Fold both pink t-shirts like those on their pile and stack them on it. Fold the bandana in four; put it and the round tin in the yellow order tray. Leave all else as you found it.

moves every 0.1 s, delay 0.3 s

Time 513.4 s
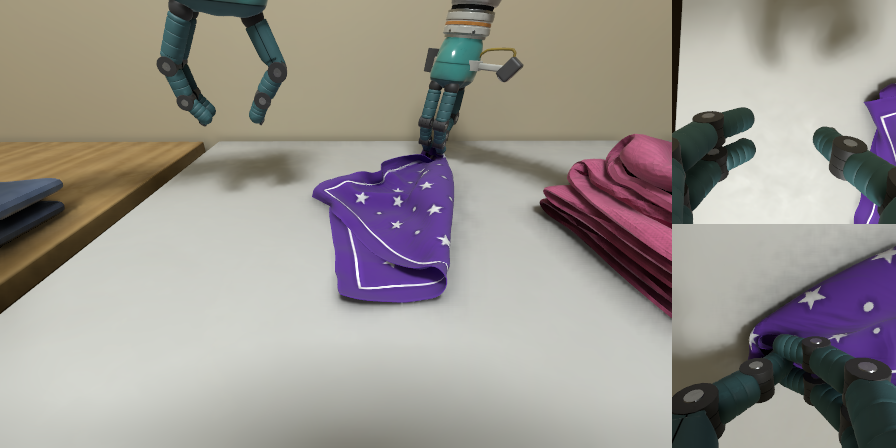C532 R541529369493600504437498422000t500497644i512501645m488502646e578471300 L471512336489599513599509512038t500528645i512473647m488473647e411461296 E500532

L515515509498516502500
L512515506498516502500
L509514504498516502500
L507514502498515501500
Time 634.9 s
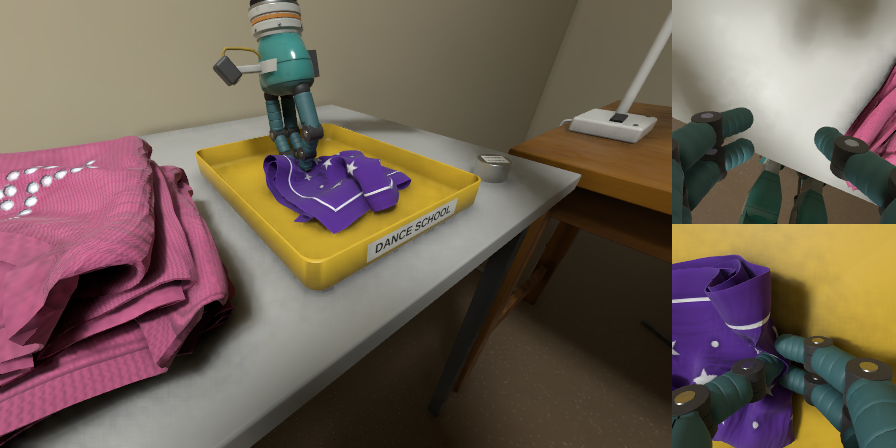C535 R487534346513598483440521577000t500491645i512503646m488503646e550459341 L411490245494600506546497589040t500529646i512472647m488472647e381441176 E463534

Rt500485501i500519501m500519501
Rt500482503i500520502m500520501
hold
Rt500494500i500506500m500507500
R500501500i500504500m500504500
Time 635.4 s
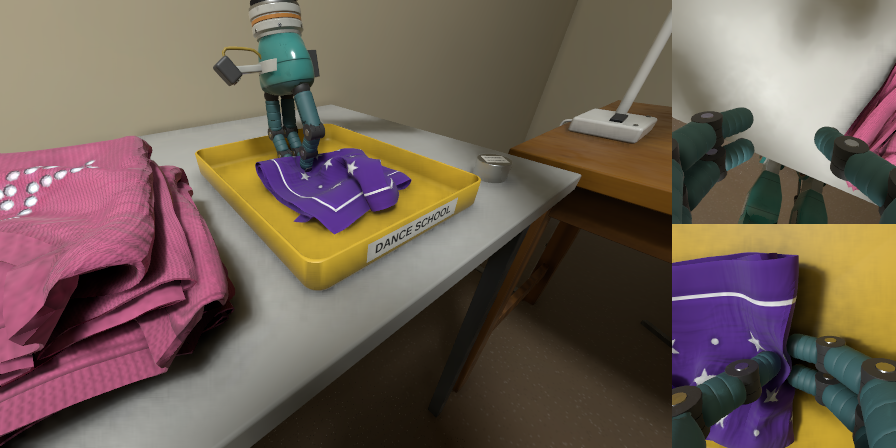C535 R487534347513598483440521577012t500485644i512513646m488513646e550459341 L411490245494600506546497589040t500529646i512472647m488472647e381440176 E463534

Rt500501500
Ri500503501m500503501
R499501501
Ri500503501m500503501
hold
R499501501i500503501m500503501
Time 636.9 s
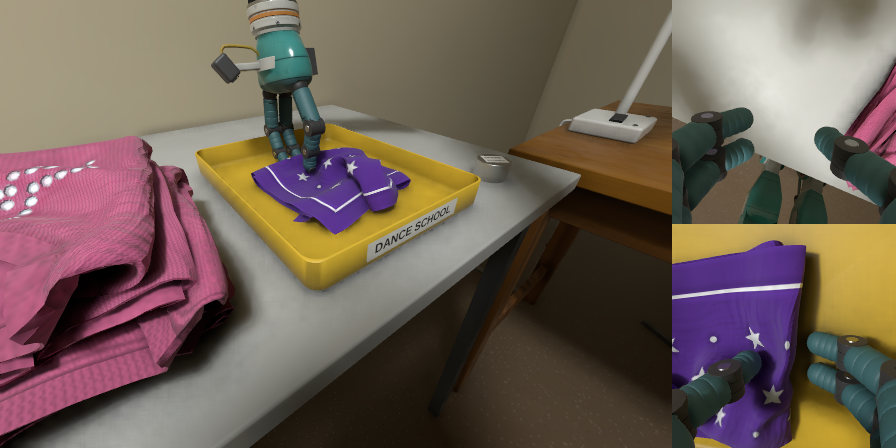C535 R487533347513598483440521577031t500476646i512524647m488524647e550459341 L411490245494600506546497589040t500529646i512472647m488472647e381441176 E463534

R501493499502500502500i500497499
R501493499502500502500
R502493499503500502500
R502492498503500502500
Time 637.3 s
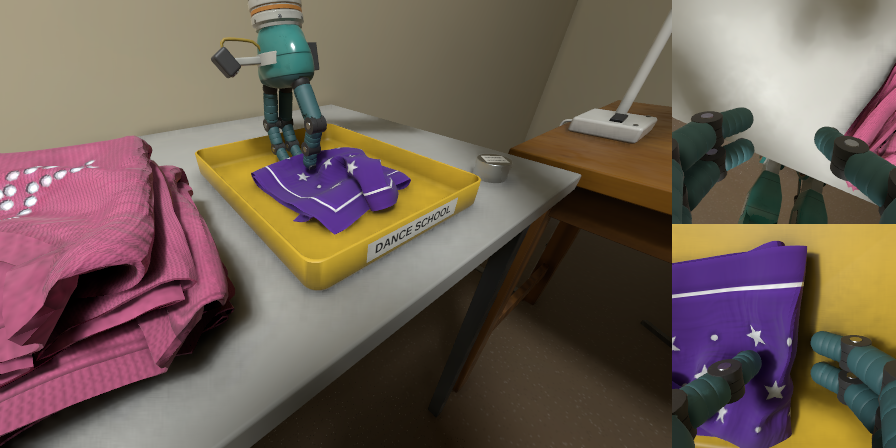C535 R487532347511599487439517577033t500476646i512526647m488526647e552458341 L411490245494600506546497589040t500529646i512472647m488472647e381440176 E463534

R503491497m500499500
R504490497502500501500
R504489496502500502500
R505487495502500502500
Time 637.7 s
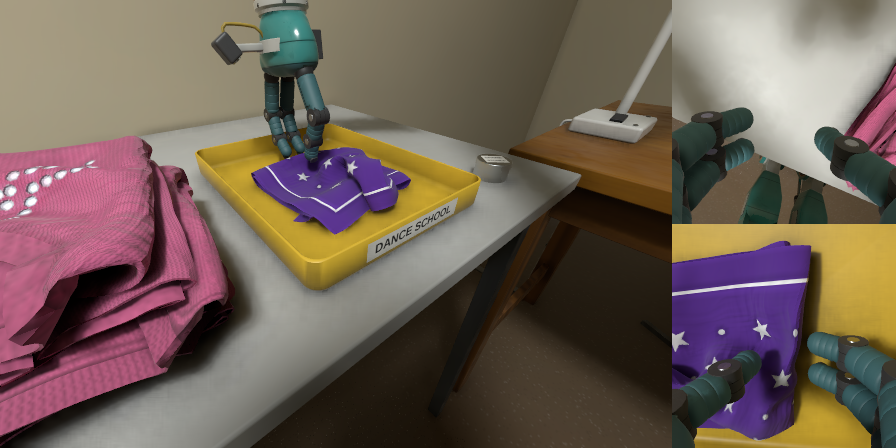C535 R487528346507599491438512578031t500476646i512523647m488524647e555455341 L411490245494600506546497589040t500529646i512472647m488472647e381440176 E463534

R506486495502500502500
R506486495503499502500
R507486494
R507486494502500501500e510488497
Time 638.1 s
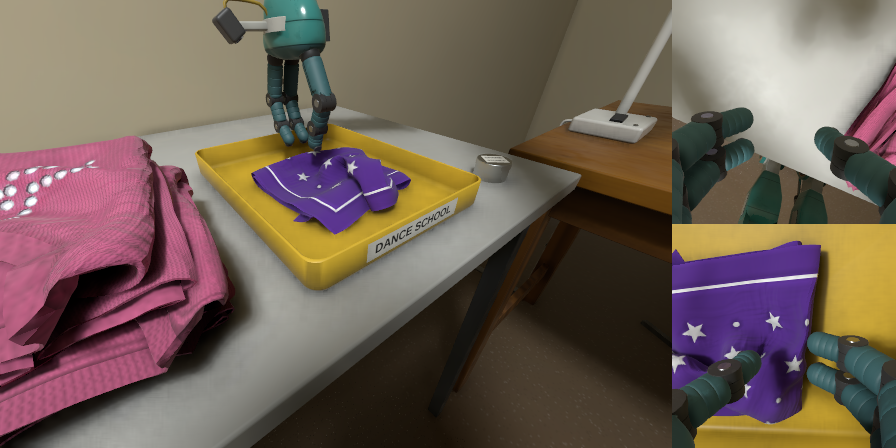C535 R489523345505600494438508578030t500476646i512523647m488523647e559452340 L411490245494600506546497589040t500529646i512472647m488472647e381440176 E463534

R504491497
R501497499
hold
hold
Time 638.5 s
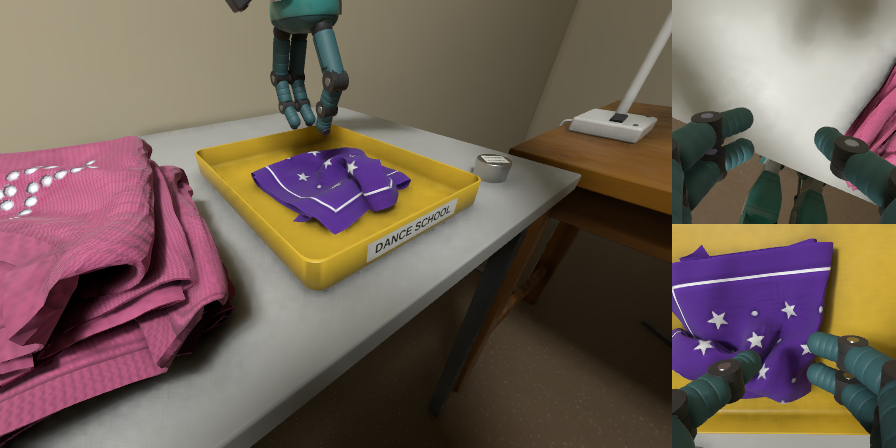C535 R492517342502600497437503578030t500476646i512523647m488523647e564448339 L411490245494600506546497589040t500529646i512472647m488472647e381440176 E463534

hold
hold
R500500501t500492500i500508500m500508500 L502500503500499500500
R501500501500501501500 L504500507500497499500
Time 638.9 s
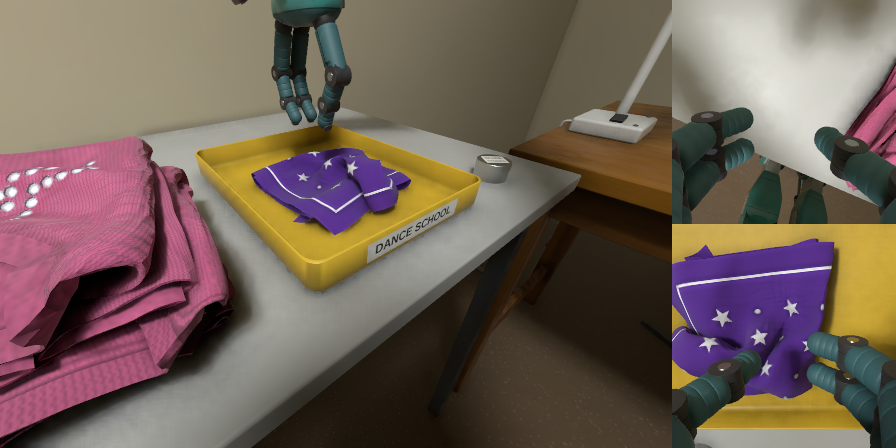C535 R492517342502600498437503578030t500476646i512523647m488523647e565448339 L411490245494600506546497589040t500529646i512472647m488472647e381441176 E463534

R502500501499501501500 L506500509500496499500
R502500502499501501500 L507500510499495499500
R502500502499501502500 L508500512499494499500
R503500502499501502500 L508500513500494499500
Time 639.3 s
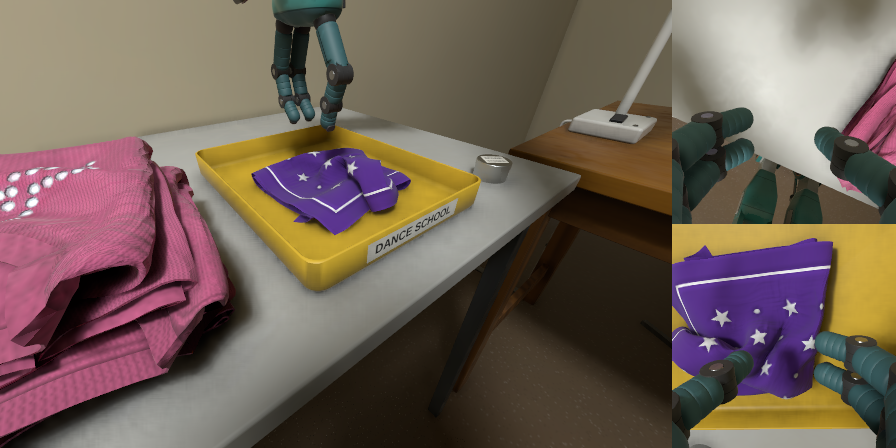C535 R493516342501600498438503578043t500470646i512530647m488529647e565448339 L412490247495600506543497590040t500529646i512472647m488472647e380441178 E463534

R503500502499502502500 L509500515500493499500
R503500502499502502500 L511500516499493498500
R503500503499501502500 L512500518499492498500
R503500503499501503500 L513500519499491498500
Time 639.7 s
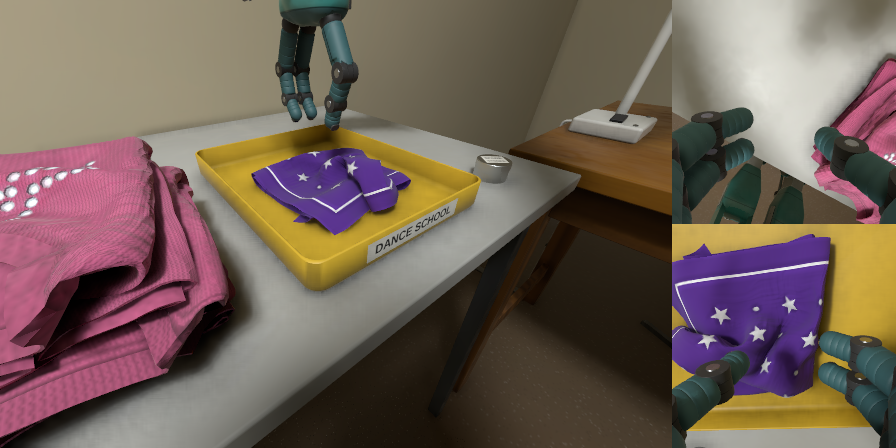C535 R494516343499600496439503579046t500468646i512531647m488531647e567448339 L416490252496600505535497594040t500529646i512472647m488472647e379442186 E463534

R503499503499502503500 L514500521499490498500
R504499503499503503500 L514500522500489498500
R504500504498503503500 L515500523500489497500
R504500503498502503500 L517500525499489497500
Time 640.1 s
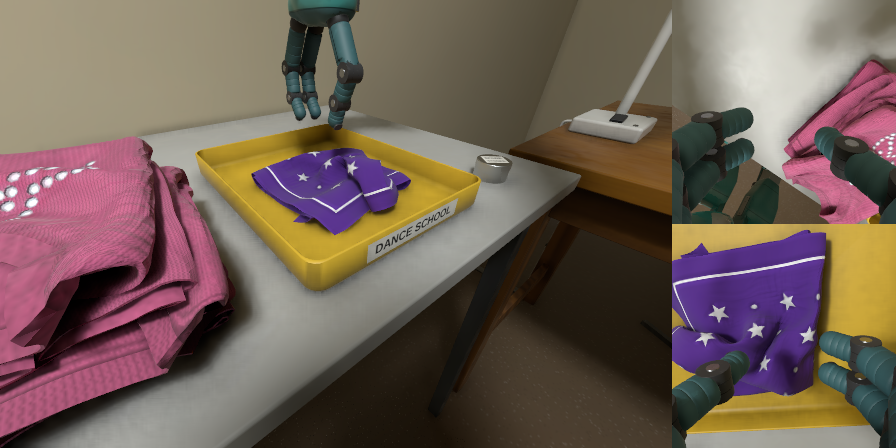C535 R495516344495600494441502581046t500468646i512531647m488531647e570448338 L421490260498600502522498597040t500529646i512472647m488472647e380444197 E463534

R505500503498502504500 L518500527499488497500
R505500504499503504500 L519500528499487497500
R505500504498503504500 L519500528499487497500e513497530
R504500504498502504500 L519500528500487498500
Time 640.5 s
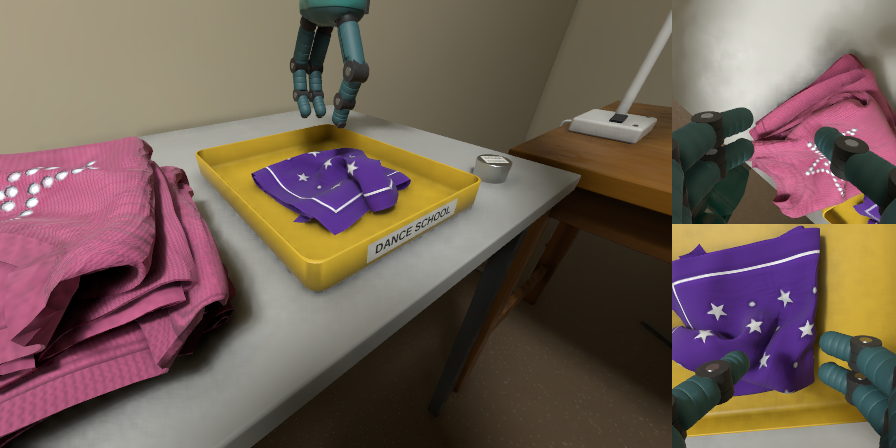C535 R496516346490599492444501583046t500468646i512531647m488531647e574448337 L428490271502600501506499600040t500529646i512472647m488472647e382444210 E463534

R504500504498502503500 L519500528500488498500
R504500503498503503500 L520501528500489498500
R504500504499503503500 L519502529501489498500
R505500504499502503500 L519502530501489499500
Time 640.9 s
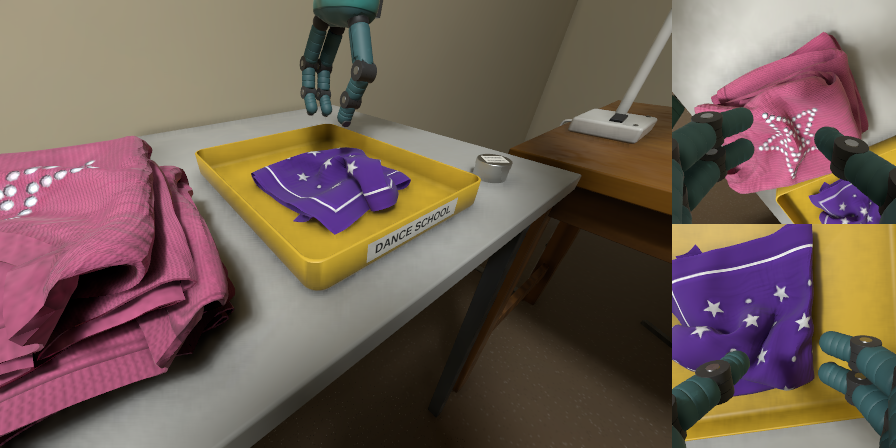C535 R498516347484598490447500585046t500468646i512531647m488531647e578447336 L436490283505600501486500599040t500529646i512472647m488472647e387444223 E463534

R505500504498502503500 L520503529500490499500
R505501504498502503500 L520503529500490498500
R504501504498502503500 L519504529500489498500
R503501503498503504500 L519504529501489499500
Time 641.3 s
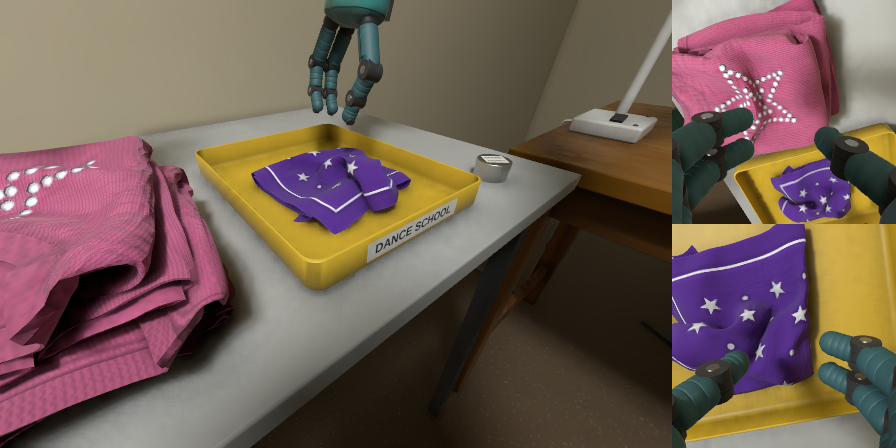C535 R500516349480597488450500587046t500468646i512531647m488531647e582447334 L444491296507600501470501595040t500529646i512472647m488472647e395444236 E463534

R504501503499503504500 L520505528501489499500
R504501502499502503500 L520506526500490498500
R503500502498502503500 L519506525500490498500
R502500503498502503500 L519506525501489499500
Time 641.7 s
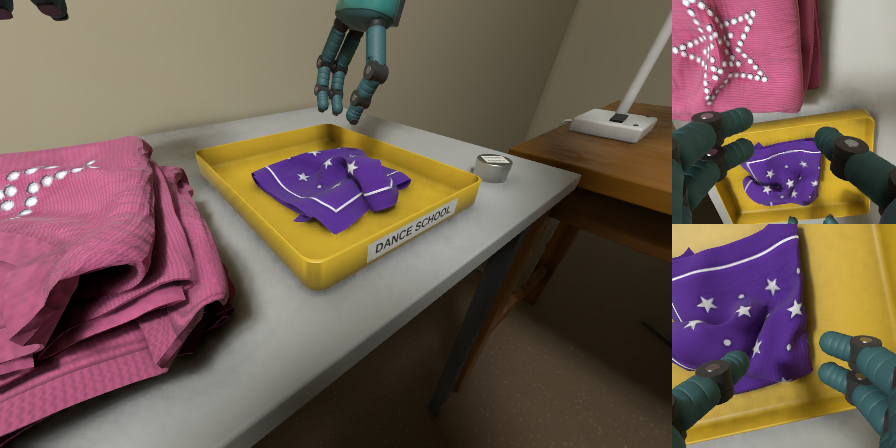C535 R502516351474596487454500589046t500468646i512531647m488531647e585447333 L452492309509600503455502589040t500529646i512472647m488472647e404445246 E463534

R501501502498502503500 L519507524501490499500
R501502501499502502500 L519509523500491499500
R501502501 L520512523500493499500
R501503501 L521516523500495499500
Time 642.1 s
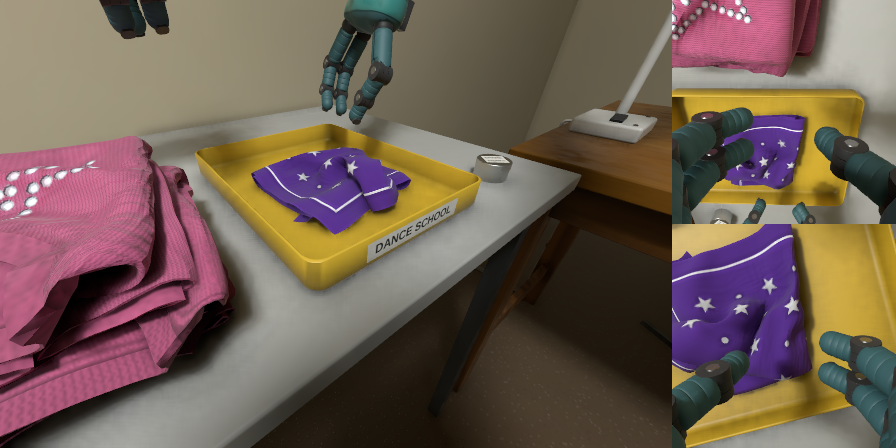C535 R503517351469594485456500590046t500468646i512531647m488531647e588447332 L461495321511599504441503581040t500529646i512472647m488472647e414446255 E463534

R501504501 L520520522499496499500
R500505500 L519523520499496499500
R500506500 L516525516500496499500
R500507500 L513526512500497499500
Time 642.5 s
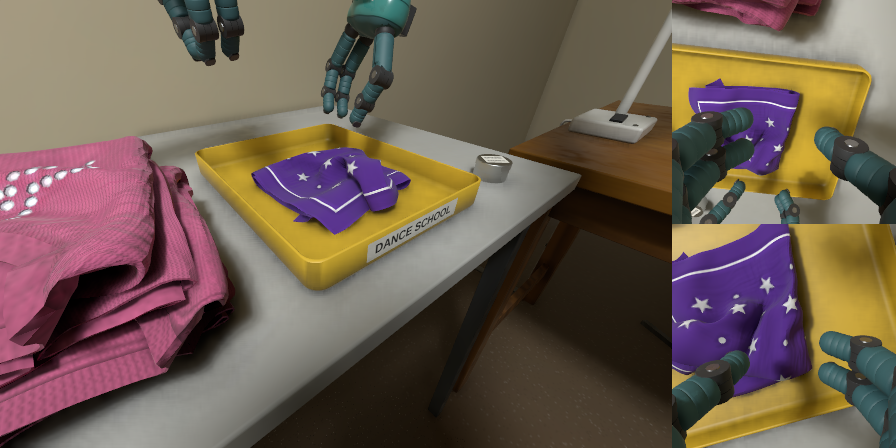C535 R503518352468594485457500590046t500468646i512531647m488531647e588447331 L469501331512599504434505575040t500529646i512472647m488472647e427448262 E463534

R500507500 L508524508500498500500
R500507500500500501500 L505524505
R499507500 L504524503
R499508499 L503523502
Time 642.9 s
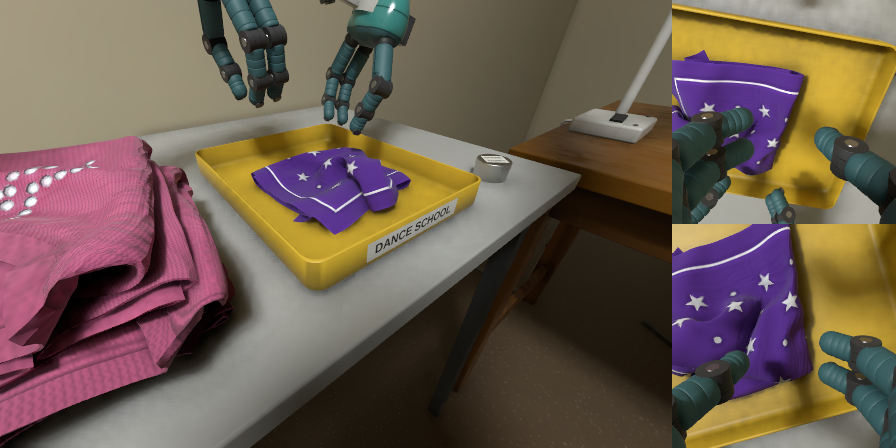C535 R503520352468594485457500590046t500468646i512531647m488531647e588448332 L476512337514599503430507571040t500529646i512472647m488472647e439454266 E463534

R499510499 L502522502
R500511499 L501520502
R500510500 L501519501
R500510500 L501517501
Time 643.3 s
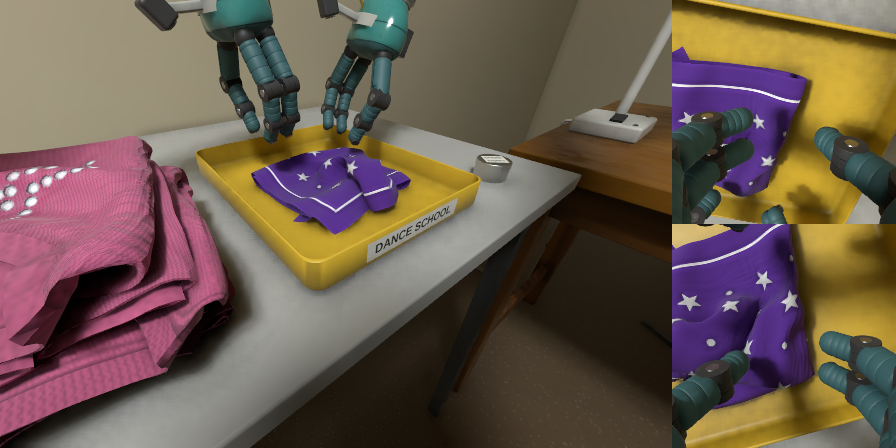C535 R503524352467593485457500590046t500468646i512531647m488531647e588449332 L477522339513599504430507571040t500529646i512472647m488472647e443460267 E463534

R500512499 L501514500
R500512499 L501512500
R499510500 L501511500
R499509500 L500509501
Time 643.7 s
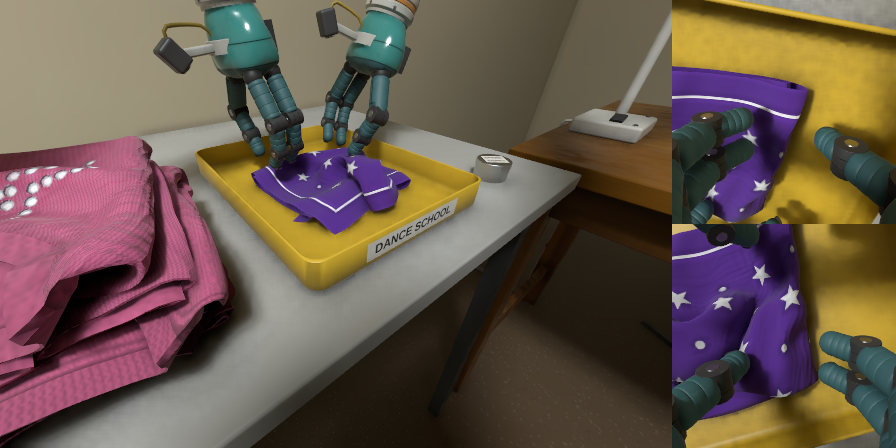C535 R503528352467593485457500590046t500468646i512531647m488531647e587451332 L478530339513599504430507571040t500529646i512472647m488472647e445464267 E463534

hold
L500501500
R500500500
hold
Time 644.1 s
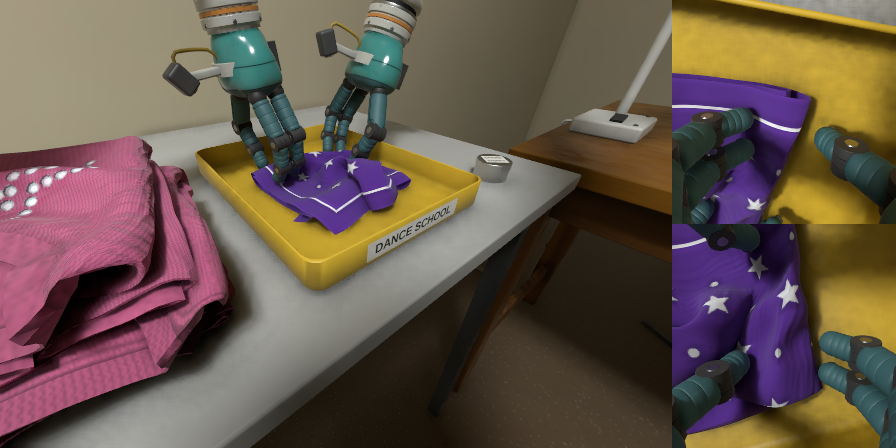C535 R503533351467593485457500590046t500468646i512531647m488531647e586453333 L478534340513599504430507571040t500529646i512472647m488472647e446467267 E463534

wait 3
Rt500501500i500499500m500499500 Lt500499500i500501500m500501500
Rt500506500i500495500m500494500 L500501500t500495500i500505500m500505500
hold
Rt500506500i500495500m500494500 L501502499t500495500i500505500m500505500
Rt500506500i500495500m500494500 Lt500495500i500505500m500505500
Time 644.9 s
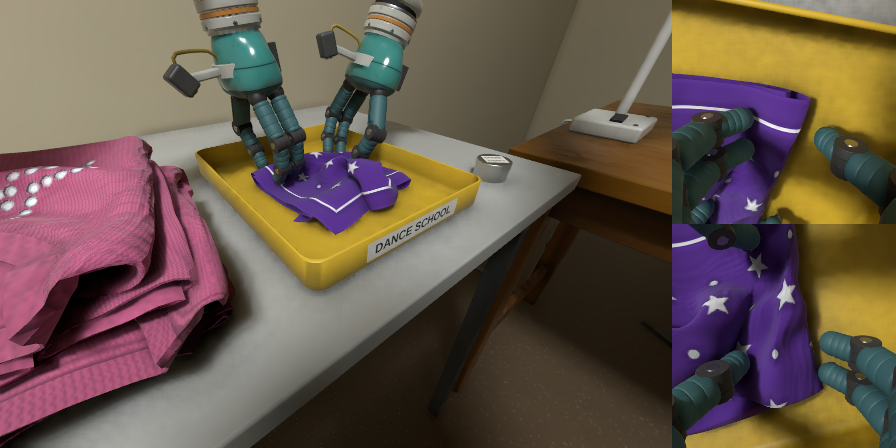C535 R503533351467593485457500590045t500469646i512531647m488531647e586454333 L478534339513599504430507571039t500529646i512472647m488473647e446467267 E463534

Rt500506500i500495500m500494500 L501501499t500495500i500505500m500505500
Rt500506500i500495500m500494500 L501501499t500495500i500505500m500505500
Rt500506500i500495500m500494500 L501501498t500495500i500505500m500505500
Rt500506500i500495500m500494500 L501500498t500495500i500505500m500505500
